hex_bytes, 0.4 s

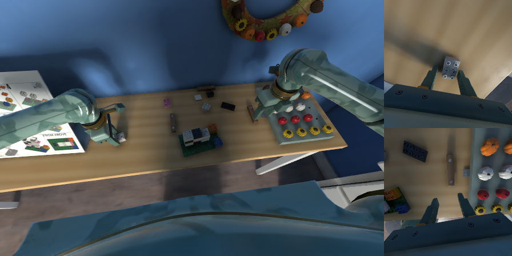R 268 437 293, 0 100 0, 96 0 28, 46. L -308 507 230, 1 100 0, 37 0 -93, 46. Base. Camera 529, 0 88 47, 100 0 0

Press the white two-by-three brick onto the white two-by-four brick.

80080080080080080093C8018007FD800800800D04800800800
